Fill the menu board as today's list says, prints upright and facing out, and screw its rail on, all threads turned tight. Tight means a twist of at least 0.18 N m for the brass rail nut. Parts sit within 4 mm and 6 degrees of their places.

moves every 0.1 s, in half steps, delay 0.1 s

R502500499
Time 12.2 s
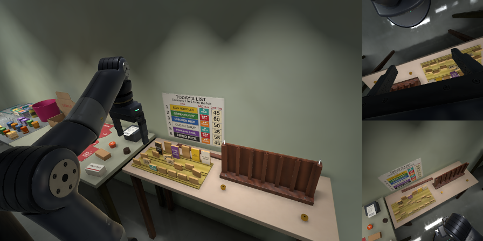C527 R450587383499600500416500555110e440550302

B504500501
B514502502
B527504504
B540506506
B549507508
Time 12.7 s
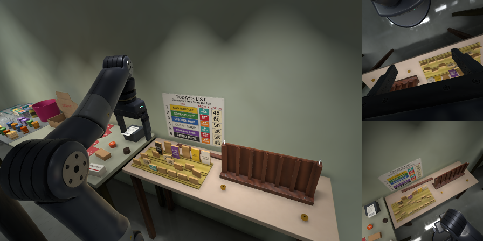C527 R453587390499600500416500554110e442550307

B556507509
B561508510
B562508510
B559508509
B552508508
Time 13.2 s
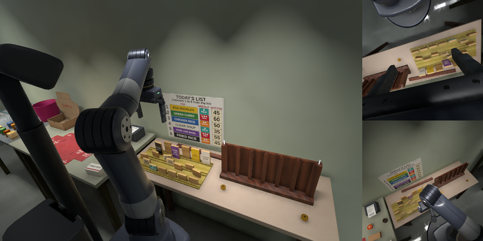C527 R464587420499600499414500551110e455550335

B544507507
B533505505
B520502503
hold
hold
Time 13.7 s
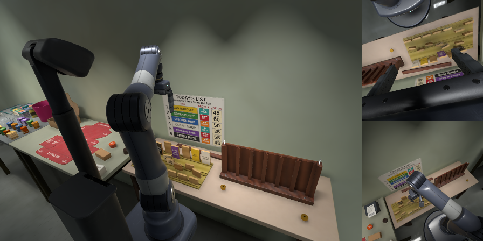C527 R469587438499600499413500549110e463550355

hold
hold
R501500502
hold
hold
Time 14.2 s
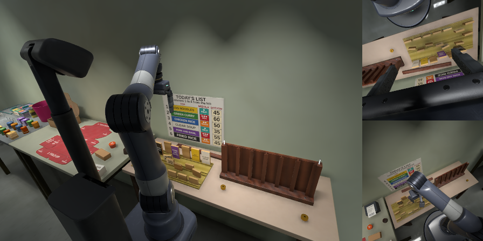C527 R469587437499600499413500549110e463550355

hold
R502494499
R502482499e500482500
R502468499e500464500
R500454500e500456500
R500446500e500458503
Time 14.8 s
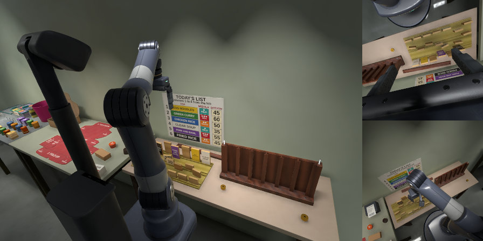C527 R469582437499600499413500549110e463546355

R502452499e500458503
R502458499e500458500
R502460499e500458500
R502458499e500458500
R502460499e500458500
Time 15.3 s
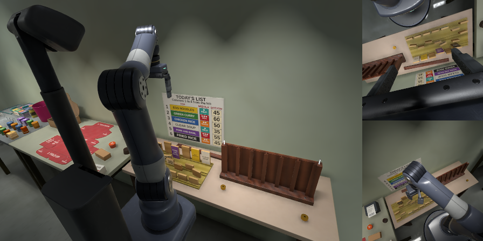C527 R469569437499600499413500549110e463535356

R502460499e500460500
R502460499e500460500
R500468500e500460497
R500486500e500472497
hold
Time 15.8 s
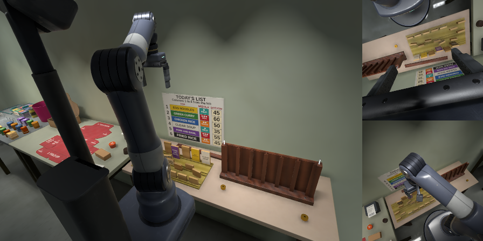C527 R469559437499600499413500549110e463523356

hold
hold
hold
R504504505500490500500
R505512514500476500500
R507522525500458500500
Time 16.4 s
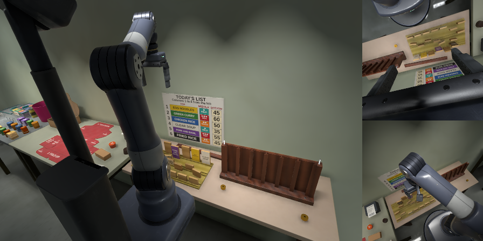C527 R469560437499600500412500547110e463522356

R507530532498444501500
R509536538498436501500
R510540543500430500500
R510542545500426500500
R510540543500426503500
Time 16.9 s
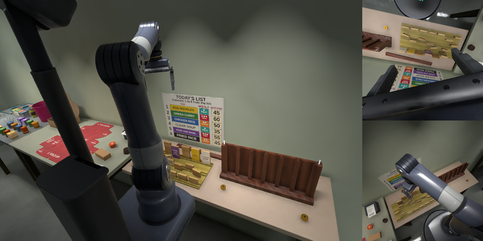C527 R471568447499600499400499496110e464521364

R510540543500428503500
R510540543501428502500
R510542543500426500500
R509540541500426500500
R510540543500426503500
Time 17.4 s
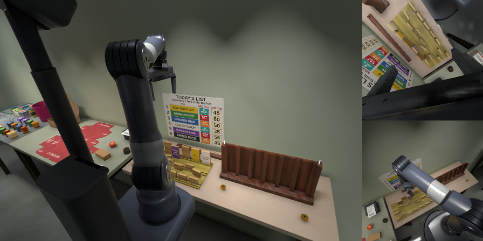C527 R473580459498600497425497434110e465521376

R510540543500428503500
R510540543501426502500
R510540543501424502500
R509540541501428504500
R509540541501428504500
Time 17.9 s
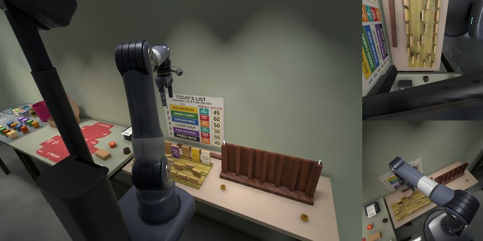C527 R476591471498600496486496401110e467523389

R510540543501426502500
R512540541501428502500
R509536538501432504500
R508532534501440504500
R507524525501454502500
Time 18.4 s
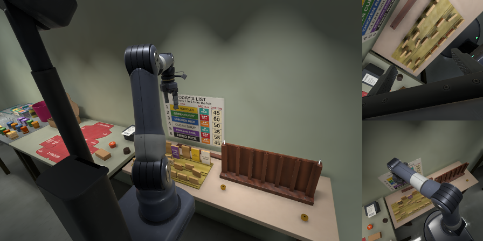C527 R478602482497600495551497414110e469527402

R505516516501468502500
R502506506503484500500
R501500502502496499500
hold
R500500497
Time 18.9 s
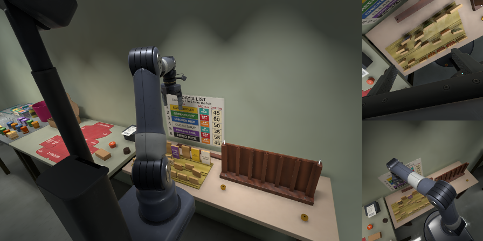C527 R479607487497600496571499430110e469529407

hold
R502500496500502500460
R504510489500506500460
R507524477500514500460
R513542457502526499460
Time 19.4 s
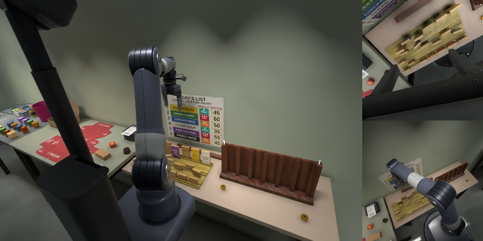C527 R479609485498600495569498427091e469529406

R517558444502536499460
R520570434500540497460
R520576431500544497463
R521578429500546497500
R521578429502546499500
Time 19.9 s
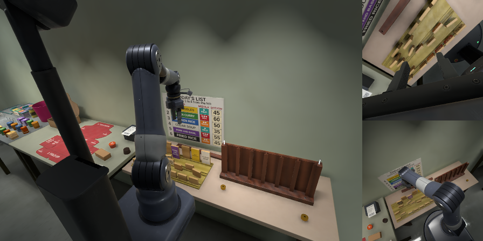C527 R483624472498600497543498410051e470526399

R520576431502544499500
R520574431500544497500
R522578430500544497500
R522578430502544499500
R520578431502544499500
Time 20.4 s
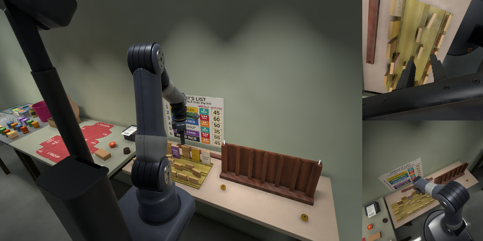C527 R489646453499600498501498400032e473526397

R520578434502544499500
R518578435502542499500
R518574441502538499500
R515564451502530499500
R511556461500524500500
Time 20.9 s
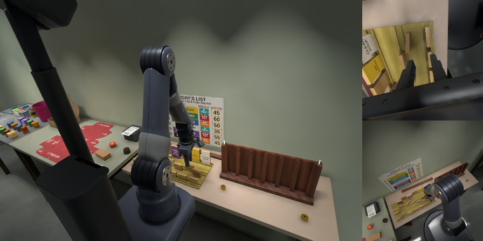C527 R494667435499600500461500408032e481530405

R506542475499516498500
R504526489499508498500
R501512494
R500504497
hold
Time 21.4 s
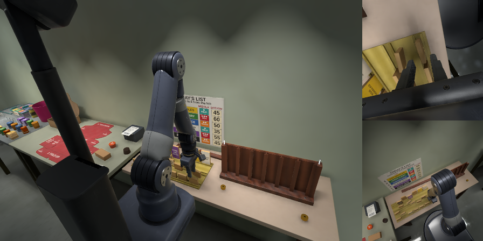C527 R496677429500600500449500414032e487535413

hold
R504508499500500500490
R507516500
R509520498500502500500
R508522497
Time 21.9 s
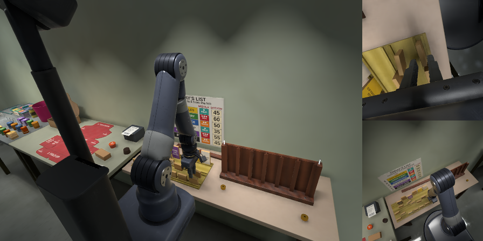C527 R497680429500600499449499414022e490538416

R503522498
R502522499
R500522500
R500522500
R500514500
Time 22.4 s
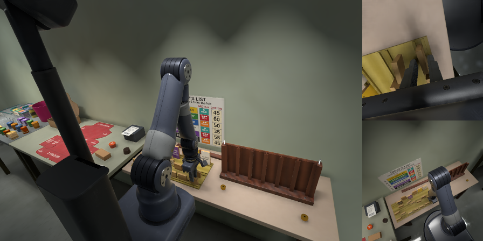C527 R498686429500600499449499414022e493542420

hold
hold
R500498497501500502478
hold
hold
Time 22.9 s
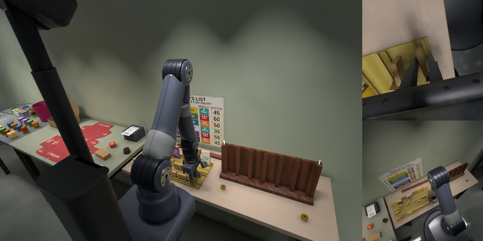C527 R498687429499600500449500414017e494544422

hold
hold
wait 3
R499484498
R502464499502502499500
R508440497502510499500
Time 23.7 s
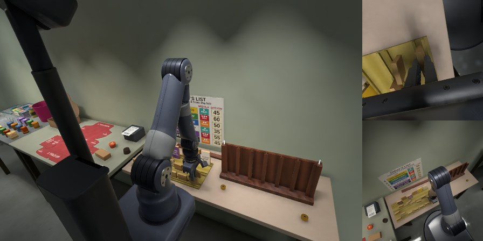C527 R498685429499600500449500414010e493543421

R516422495500524500500
R532420493498546501500
R547426489500566500500
R554436489499574498500
R554442489499576498500
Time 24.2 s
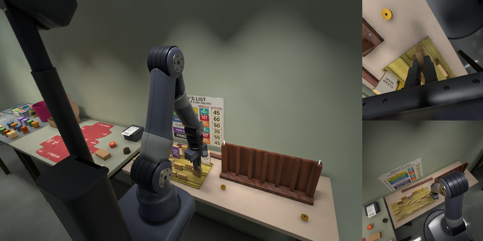C527 R506665428500600501419500441010e486530401

R553446490500574500500
R551448491500574500500
R551448494500576500500
R549450495500576500500
R546454497500574500500
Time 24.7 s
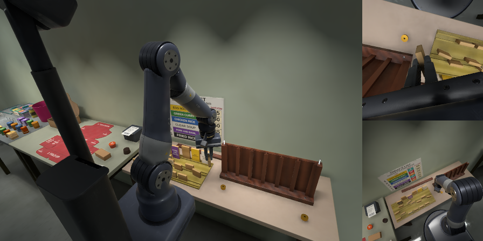C527 R520651426500600500400500508010e483525389

R546454500500574500500
R544458501500574500500
R544460501500576500500
R541464504499576498500
R540464507499576498500
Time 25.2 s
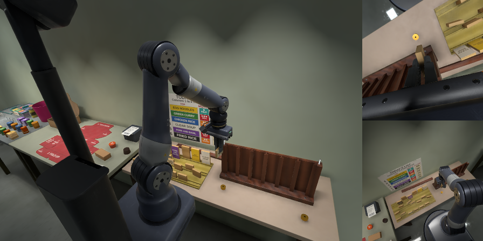C527 R532639426500600500430500571010e483524385

R537470509502574499500
R535474513502576499500
R533476517500578500500
R530480520500574500500
R527484522502574499500
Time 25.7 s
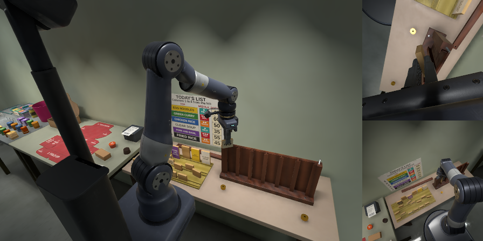C527 R542631430500600500493500600010e486525386

R524490525502574499500
R518496524502564499500
R514500525502550499500
R511500524500528500500
R509502521
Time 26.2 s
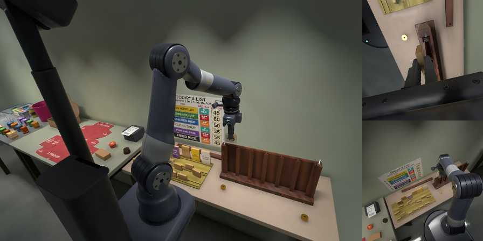C527 R547630436500600500548500588010e490527390

R505502514
hold
hold
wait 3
R499498496
hold
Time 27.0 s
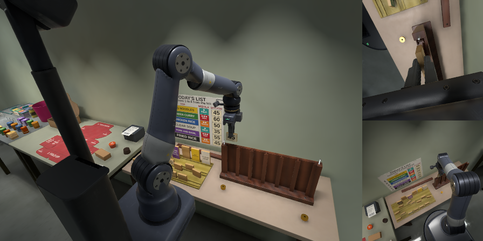C527 R548630439500600500549500587010e492528392

hold
hold
R504512499500500500507
R509526498
R507534500
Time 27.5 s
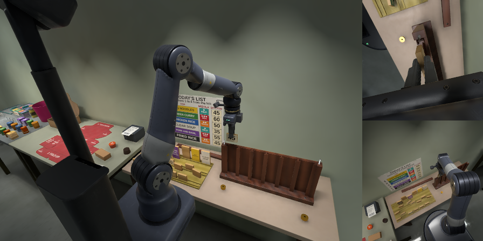C527 R549632439500600500549501587010e492528392

R503534500
R500536500
R500532500
R501528502502500499500
R502522503503500498500
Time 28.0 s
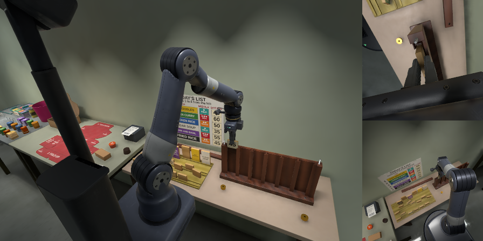C527 R549642439500600500549500587010e497531396

R505510506512500493500
R507502512521500489500
R509496515531500484500
R509494518537498479507
R509494518540498477507
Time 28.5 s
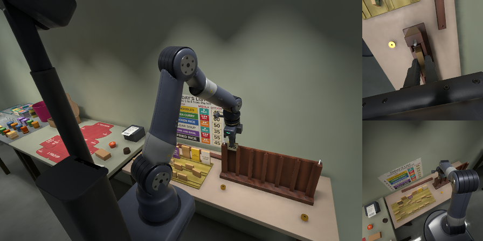C527 R550644439507599513549485586013e496530394

R508492517543498477510
R508492517541498478505
R502494509535500480500
R503494510531500481500
R504494512526500485500
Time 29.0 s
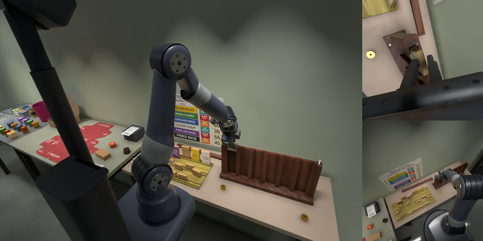C527 R550643440524587544543450575021e491527386

R504496512525500486500
R504496512526498488500
R501496512527494486500
R501496512529492485500
R501496512533490484500
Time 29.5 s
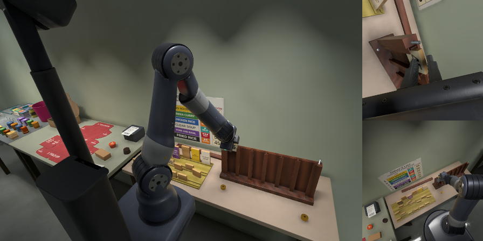C527 R550643439533572561535431563020e492527384

R501496512535490483500
R501496512537490482500
R503496510537490482500
R506496511538490484500
R507496510536490485500
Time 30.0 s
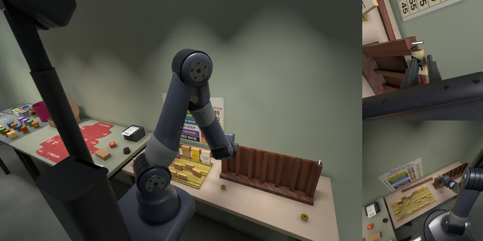C527 R549642439537545581519411541020e506532385

R507496510529492488500
R507498510523494490500
hold
hold
R507498512
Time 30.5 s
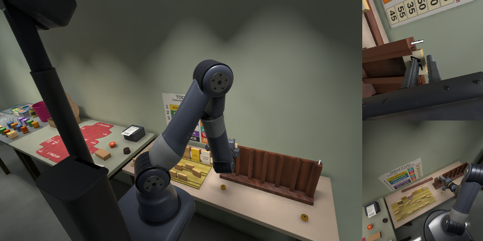C527 R549642438535527589511404525019e520541384

hold
R507500512
R507506512
R507518510
R507536510
R507548512
R507556512
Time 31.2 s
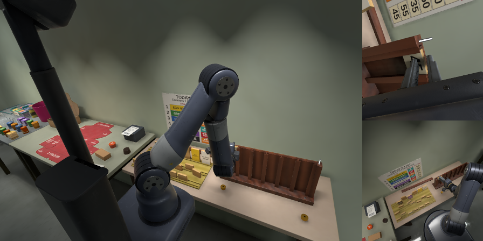C527 R549648438536527589511404525019e527548385

R507566512
R507570512
R508570514
R508568514
R508568514
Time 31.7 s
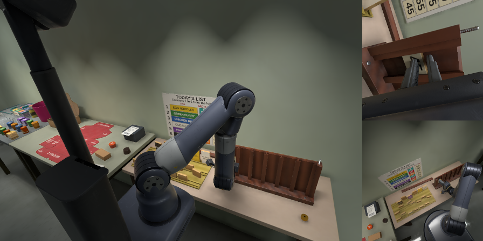C527 R549664438536527589511404525019e538562388

R508564514
R508556514
R508544514
R510530513
R508516514503500498500
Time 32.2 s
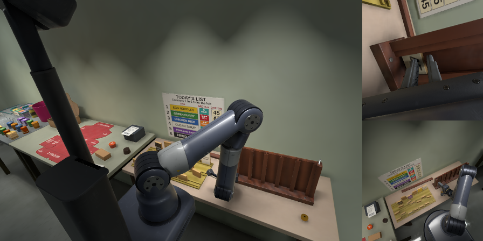C527 R549678438536527589511404525019e546579391

hold
hold
hold
R500496497
R489494483497498500513
R468492472480492500500
